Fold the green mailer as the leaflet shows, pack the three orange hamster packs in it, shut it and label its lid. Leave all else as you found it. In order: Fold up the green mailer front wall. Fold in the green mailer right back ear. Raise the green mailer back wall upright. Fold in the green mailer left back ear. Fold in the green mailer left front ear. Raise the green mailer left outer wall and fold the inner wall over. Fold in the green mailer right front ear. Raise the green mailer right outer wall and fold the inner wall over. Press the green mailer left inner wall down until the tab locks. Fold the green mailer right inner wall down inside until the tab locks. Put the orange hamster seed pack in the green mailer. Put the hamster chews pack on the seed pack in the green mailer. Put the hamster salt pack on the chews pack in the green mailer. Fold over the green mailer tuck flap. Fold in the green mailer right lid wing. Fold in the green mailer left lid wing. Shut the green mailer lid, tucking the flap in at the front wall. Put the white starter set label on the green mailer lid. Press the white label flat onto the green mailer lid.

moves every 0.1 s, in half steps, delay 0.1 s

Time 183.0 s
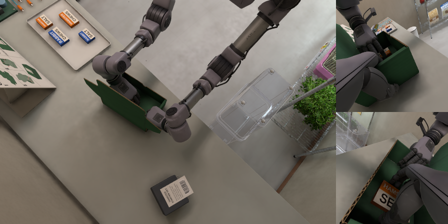C571 R489773354500600500581500441075t514501624i525591626m505592625r485593622l464587610e517726427 L521774332499599516580511440003t517461623i521442625m505443624r488444621l470443609e583728373

R502500501
R502498501
R500496503
R500494503
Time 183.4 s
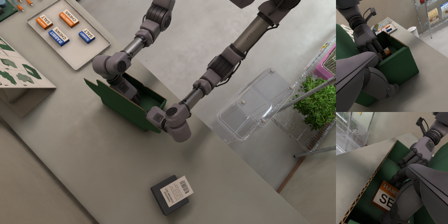C571 R489773354500600500581500441076t514501624i525591626m505592625r485593622l463592608e517726427 L521774332499599516580511440003t517461623i521442625m505443624r488444621l470443609e583728373

R500486503
R500452500
R499416502
R492402507500502500500
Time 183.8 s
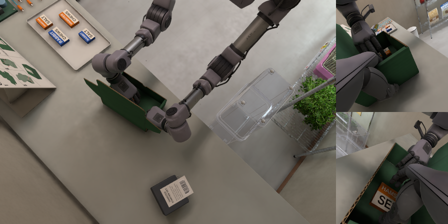C571 R489768354500600500581500441076t514501624i525591626m505592625r485593622l463592608e518725427 L521774332499599516580511440003t517461623i521442625m505443624r488444621l470443609e583728373

R483410520500506500500
R456436549500518500500
R428464576501532498500
R417488585501544498500
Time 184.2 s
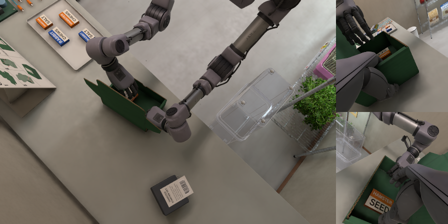C571 R484749359499600499577500436076t514501624i525592626m505592625r485593622l463592608e515725428 L521774332499599516580511440003t517461623i521442625m505443624r488444621l470443609e583728373

R414500578501554498500
R418508566501560498500
R421512556500560500500
R421514559500560500500 Lt503477489
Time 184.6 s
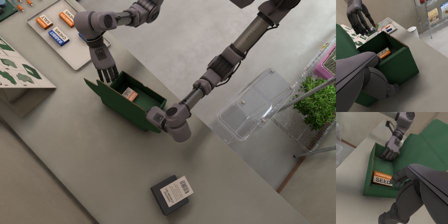C571 R466748375500600500546500411076t514501624i525592626m505592625r485593622l463592608e504734444 L521774332499599516580511440003t517461623i521442625m505443624r488444621l470443609e583728373

R420514570500560500500
R417516585502558501500
R419518592502554501500
R422520599500554500500
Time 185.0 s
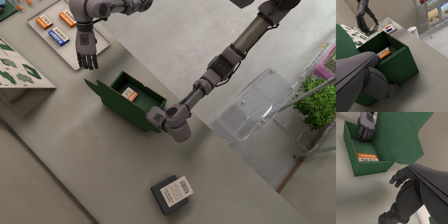C571 R448750390500600500504500400076t514501624i525592626m505592625r485593622l463592608e497738463 L521774332499599516580511440003t517461623i521442625m505443624r488444621l470443609e583728373

R426518602500550500500
R434520606500546500500
R437520608502544501500
R441522610502540501500
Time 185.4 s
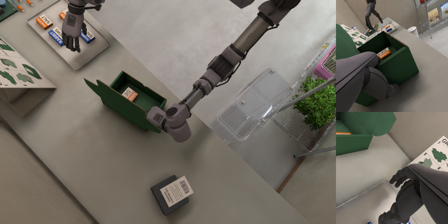C571 R432754412501600500466500406076t514501624i525592626m505592625r485593622l463592608e489737490 L521774332499599516580511440003t517461623i521442625m505443624r488444621l470443609e583728373

R443522610499536502500
R448522613500532500500
R455520611500530500500
R461518596500524500500
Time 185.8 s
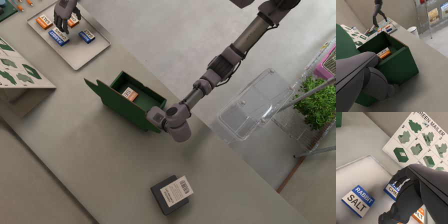C571 R419759436500600500441500419076t514501624i525592626m505592625r485593622l463592608e483724519 L521774332499599516580511440003t517461622i521442625m505443624r488444621l470443609e583728373

R471514576500516500500
R483508542500510500500
hold
hold
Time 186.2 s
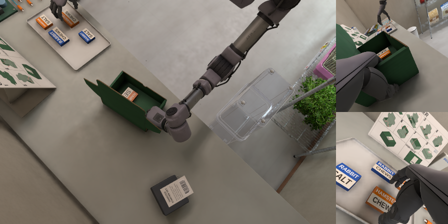C571 R413762452501600500431500428076t514501624i525592626m505592625r485593622l463592608e480706535 L521774332499599516580511440003t517461623i521442625m505443624r488444621l470443609e583728373

hold
R498520499t501502500m500498500r500499500l500498501
R497538498t501506500i500497500m500495500r500495500l501496501
R500548497t500506500l501496501
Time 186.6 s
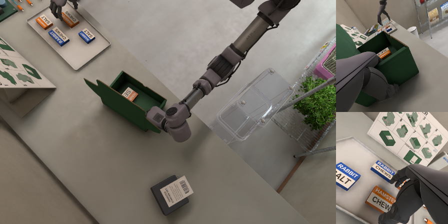C571 R412763452500600500431500428075t515501624i525592626m505591625r485592622l463591608e481709534 L521774332499599516580511440003t517461623i521442625m505443624r488444621l470443609e583728373

R500544500t500506500m500495500r500495500l501496500
R502532501t500505500i500497500m500495500r500495500l501495500
R500518503t500505500m500495500r500495500l501495500
Rt500505500i500497500m500495500r500495500l501495500
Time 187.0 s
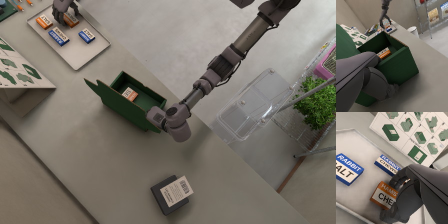C571 R412772451501600500431500428063t515509624i524588626m505585626r486586622l464584609e485719529 L521774332499599516580511440003t517461622i521442625m505443624r488444621l470443609e583728373

Rt500504500i500497500m500495500r500495500l501495500
Rt500504500m500495500r500495500l501495500
R502502501t500504500i500497500m500495500r500495500l501495500
Rt500504500i500497500m500495500r500495500l501495500
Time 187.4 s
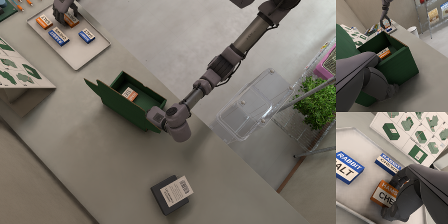C571 R412773451500600500431500428053t515514624i524585626m505578626r486580622l465578609e485719528 L521774332499599516580511440003t517461622i521442625m505443624r488444621l470443609e583728373

Rt500499500i500496500m500500499r500495500l501495500
Ri500496499r500500499l501495500
Ri500495500m500501500r500501500l501495500
Ri500495500l501495500
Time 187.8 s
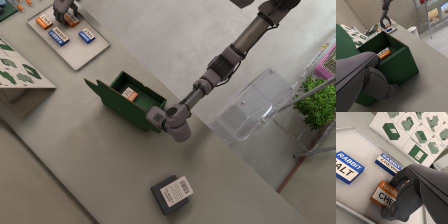C571 R412773451500600500431500428050t515513624i523580626m505577625r487576622l467571609e485719528 L521774332499599516580511440003t517461622i521442625m505443624r488444621l470443609e583728373

Ri500495500l501495500
Ri499494500l501495500
Rt500506500i500498500m500498500r500499500l499505500
Rt500513499i500498499m500497499
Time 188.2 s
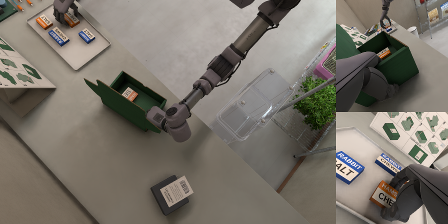C571 R412773451500600500431500428049t515512624i523575626m505578626r487577622l468566609e485719528 L521774332499599516580511440003t517461622i521442625m505443624r488444621l470443609e583728373

Rt501517498i500495499m500496499r500498500
Rt501513498i500493499
R499496502t501513498i499490499m500495499r500497499l500499500
R498480503l500499500
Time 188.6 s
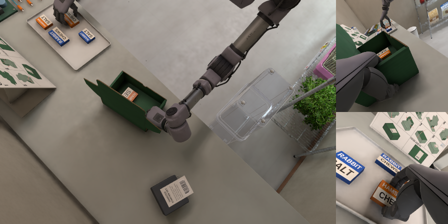C571 R412773451500600500431500428045t515516624i523576626m505577625r487576622l467572609e485719528 L521774332499599516580511440003t517461622i521442625m505443624r488444621l470443609e583728373

R497462500
R504452485502494501500t501514498i499492498r500499500l500499500
R517452460500486500500
R532456429500476500500
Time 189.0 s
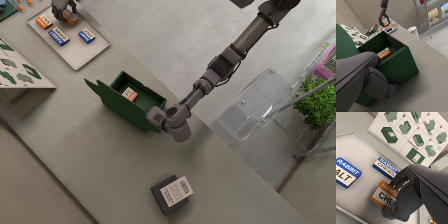C571 R412766450500600500432500427045t515516624i523575626m505576625r487576621l467571609e483715530 L521774332499599516580511440003t517461622i521442625m505443624r488444621l470443609e583728373

R543462405500468500500
R551468391500464500500
R553474392500462500500
R554478391500460500500
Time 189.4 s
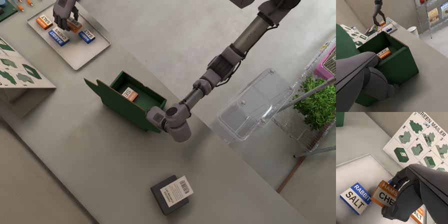C571 R421758431500600500449500414045t515516624i523575625m505576625r487576622l467570609e484727514 L521774332499599516580511440003t517461622i521442625m505443624r488444621l470443609e583728373

R557480390500458500500
R561482391501458498500
R561484394501456498500
R564484398500454500500
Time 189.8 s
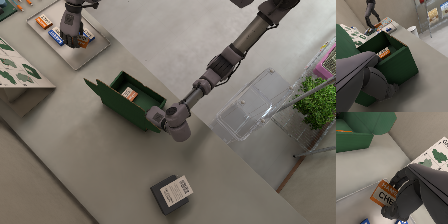C571 R433753407500600500478500402045t515516624i523575625m505576625r487576622l467570609e489737484 L521774332499599516580511440003t517461622i521442625m505443624r488444621l470443609e583728373

R567484400500452500500
R575486406500450500500
R582486414500444500500
R583488432500440500500 L505510504
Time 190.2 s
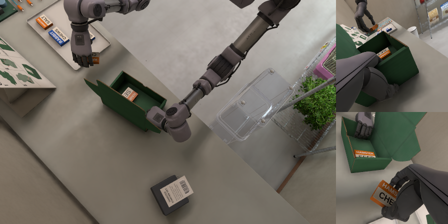C571 R448750385500600500514500401045t515516624i523575625m505576625r487576622l467570609e496735457 L521774332499599516580511440003t517461622i521442625m505443624r488444621l470443609e583728373

R581488445498438499500
R583490452498438499500
R583494449501442498500
R589502434501448498500
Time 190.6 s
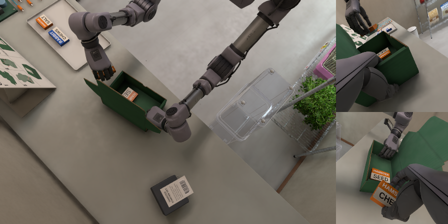C571 R466747372500600500557500418045t515516624i523575625m505576625r487576622l467570609e503730440 L521774332499599516580511440003t517461622i521442625m505443624r488444621l470443609e583728373

R586514424500456500500
R574536433500466500500
R554556451500478500500t502514498l500499500
R529578474500490500500
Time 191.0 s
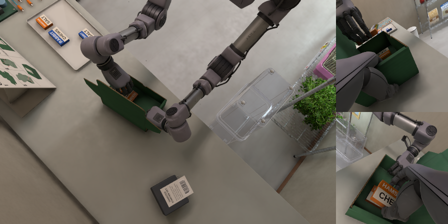C571 R484751356500600500581500442045t515516624i523575625m505576625r487576622l467570609e513722425 L521774332499599516580511440003t517461622i521442625m505443624r488444621l470443609e583728373

R513592492
R502570504
R499538504
R499514502
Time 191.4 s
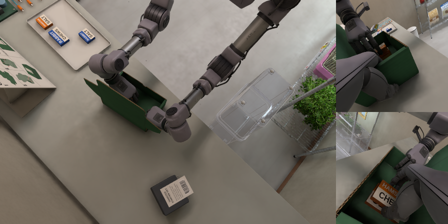C571 R488767353500600501584500446045t515516624i523576625m505576625r487576622l467569609e515723425 L521774332499599516580511440003t517461622i521442625m505443624r488444621l470443609e583728373

hold
hold
hold
Rt501507500i500496500m500498500
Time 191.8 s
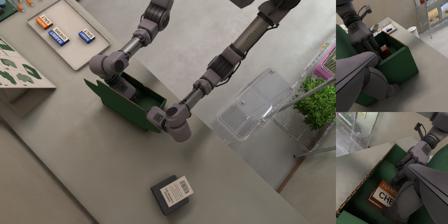C571 R488769353500600500584500446045t515516624i523576625m505576625r487576622l467569609e515723425 L521774332499599516580511440003t517461622i521442625m505443624r488445621l470443609e583728373

Rt499500500i500499500m500499500r500499500
R502498501t500499500i500501500m500501500r500501500l500501500
hold
Rt501500500i500501500m500502500r500502500l500502500
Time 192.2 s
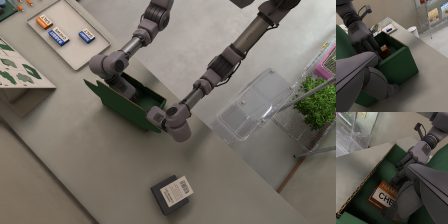C571 R488769353500600500584500445048t515514624i523576625m505576625r487576622l467570609e515723425 L521774332499599516580511441003t517461622i521442625m505443624r488445621l470443609e583728373

Ri500501500r500502500l500502500
Rt500496500i501505500m500505500r499506500l499505500
Rt499493500i501508500m500508500r499509500l498509500
Rt499491500i501511500m500511500r499511500l497514500
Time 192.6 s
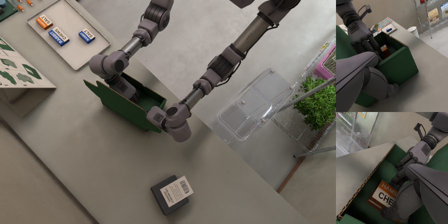C571 R488769353500600500584500445051t516513625i523579625m505579625r486579622l467573609e515723425 L521774332499599516580511441003t517461622i521442625m505443624r488445621l470443609e584728373

Rt500492500i501509500m500509500r499509500l497512500
hold
Rt500498500r500502500
Rl499503499
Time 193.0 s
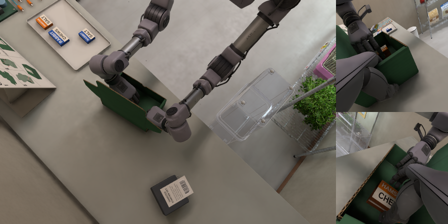C571 R488769353500600500584500445073t515503625i524590625m505590625r485591622l463588609e515723425 L521774332499599516580511441003t517461622i521442625m505443624r488445621l470443609e584728373

hold
R499500502
R499498502
R502496501 Lt504478491i499512496m500510496r501506497
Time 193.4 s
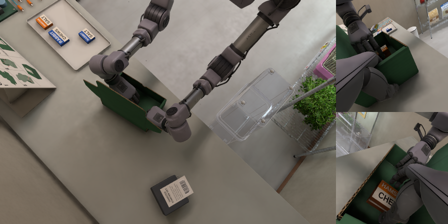C571 R488768353500600500584500445074t515502625i525591625m505591625r485591622l463591608e515723425 L521774332499599516580511441003t517461622i521442625m505443624r488445621l470443609e584728373

R502492501
R503470500500502500500
R507436498500506500500
R497416508500510500500
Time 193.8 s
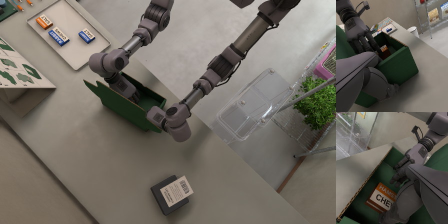C571 R488763353500600500583500444074t515502625i525591625m505591625r485591622l463591608e516723425 L521774332499599516580511440003t517461623i521442625m505444624r489445621l470443609e583728373

R473418530500514500500
R445438554500518500500
R425468571501524498500
R414492576501534498500
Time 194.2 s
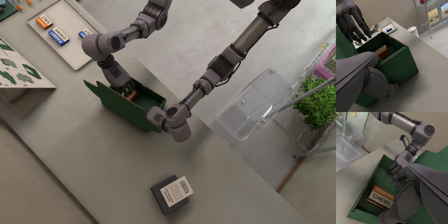C571 R480747360499600499576500435074t515502625i525591625m505591625r485591622l463591608e513724427 L521774332499599516580511440003t517461623i521442625m505444625r489445621l470443609e583728373

R413502567501546498500
R418508556501554498500
R423510550500558500500
R425512551500560500500
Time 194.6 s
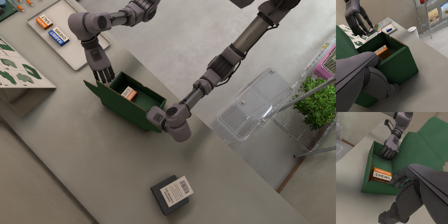C571 R462748374500600500548500412074t515502625i525591625m505591625r485591622l463591608e502731442 L521774332499599516580511440003t517461623i521442625m505444625r489445621l470443609e583728373

R421514563502558501500
R416516572502554501500 Lt503477490i499512495
R413516580500552500500
R415514581499550502500
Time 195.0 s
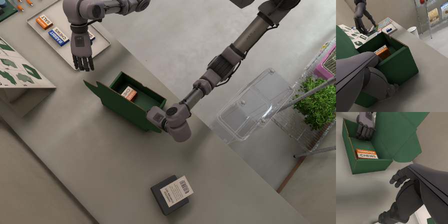C571 R444751388501600500507500400074t515502625i525591625m505591625r485591622l463591608e495735458 L521774332499599516580511440003t517461623i521442625m505444625r489445621l470443609e583728373

R415516584499548502500
R415518584500544500500
R415516584502542501500
R415516584502540501500
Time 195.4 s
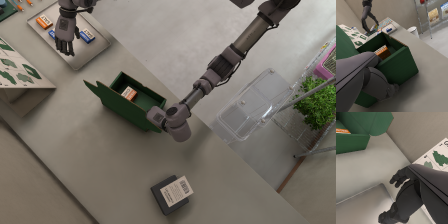C571 R425754406500600500472500404074t515502625i525591625m505591625r485591622l463591608e486735478 L521774332499599516580511441003t517461623i521442625m505444625r489445621l470443609e583728373

R416518582500538500500
R416518582500534500500
R414518583500532503500
R416518582500528503500
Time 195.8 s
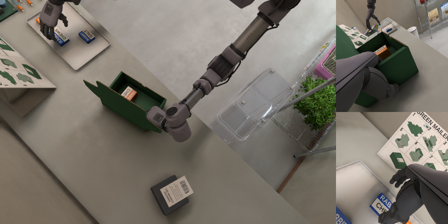C571 R406757424501600500447500415074t515502625i525591625m505591625r485591622l463591608e480729493 L521774332499599516580511441003t517461623i521442625m505444625r489445621l470443609e583728373

R416520582500526500500
R423518577500522500500
R437512561502516501500
R459510542502510501500
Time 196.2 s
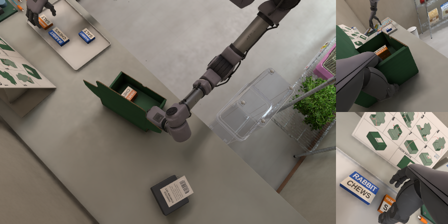C571 R388761441501600500432500426074t515502625i525591625m505591625r485591622l463591608e474722500 L521774332499599516580511440003t517461623i521442625m505444625r489445621l470443609e583728373

hold
R499502504 Lt502477490m500510495r501505498
hold
hold
R502520497t500503500i500496500m500497500r500497500l501497501
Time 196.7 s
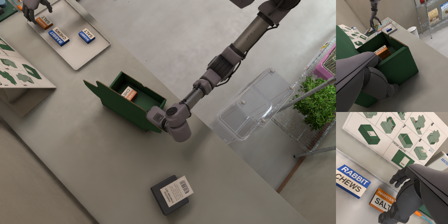C571 R385762444500600500430500428074t515502625i525591625m505591625r485591622l463591608e473720500 L521774332499599516580511440003t517461623i521442625m505444624r489445621l470443609e583728373

R502540494t500504500i500495500m500495500r500495500l501496501
R501548496t500504500i500495500m500495500r500495500l501496501
R501544498t500504500i500495500m500495500r500495500l501495500
R502532501t500504500i500495500m500495500r500495500l501495500
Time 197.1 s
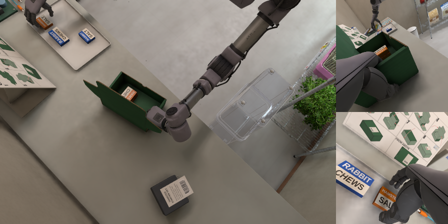C571 R385769443500600500430500428066t515506625i524586625m505587625r486587622l464587610e474722497 L521774332499599516580511441003t517461623i521442625m505444624r489445621l470443609e583728373

R502518501t500504500i500495500m500495500r500495500
Rt500504500i500495500m500495500r500495500l501496500
Rt500504500i500495500m500495500r500495500l501496500
Rt500504500i500495500m500495500r500495500l501496500
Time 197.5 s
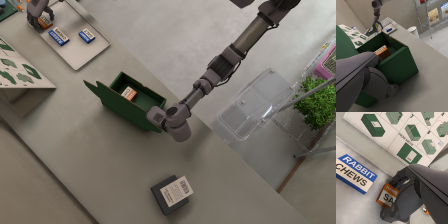C571 R385773443500600500430500428055t515510625i523580625m505580625r486581622l465581610e474723495 L521774332499599516580511441003t517461623i521442625m505444624r489445621l470443609e583728373

Rt500504500i500495500m500495500r500495500l501496500
Rt500504500i500495500m500495500r500495500l501496500
Rt500499500i500495500m500495500r500495500l501496500
R502502501500502500500t500503500i500499500m500499500r500495500l501495500
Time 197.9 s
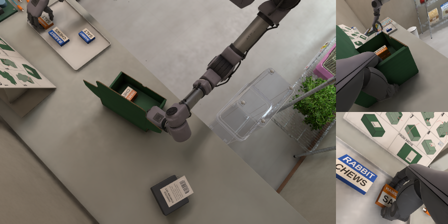C571 R385773443500600500430500428046t515514625i523574625m505575626r487575622l466576610e474723495 L521774332499599516580511441003t517461623i521442625m505444624r489445621l470443609e583728373

Rt500510499i500498499m500500499r500499500l501496500
R502502501500500500500t501516498i500497499m500499499r500499500
Rt501516498i500495499
R499498502i499493499m500495499l500498500
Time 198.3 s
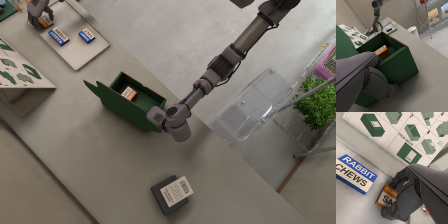C571 R385773443500600500430500429044t516515624i523574625m505574625r487574622l467571610e475724495 L521774332499599516580511441003t517461623i521442625m505444624r489445621l470443609e583728373

R498480503t500514498i499492499r500497499
R499462502
R509456492500496500500l500499500
R523456475500490500500r500498500
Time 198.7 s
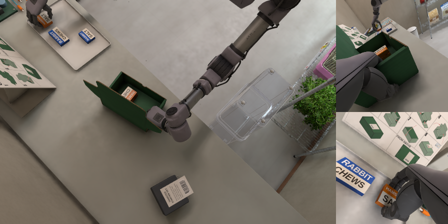C571 R384769443500600500430500429043t516515624i523573625m505574625r487573622l467569610e474722496 L521774332499599516580511441003t517461623i521442625m505444624r489445621l470443609e583728373

R546460455500482500500
R568464436500474500500
R580474425501470498500
R586476417500466497500
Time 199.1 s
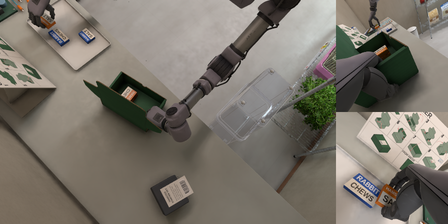C571 R394760434499600500439500420043t515515624i523573625m505574625r487574622l467568610e475724497 L521774332499599516580511441003t517461623i521442625m505444624r489445621l470443609e583728373

R586480417498466499500
R586480417500464500500
R585484419500464500500
R584486418500464497500
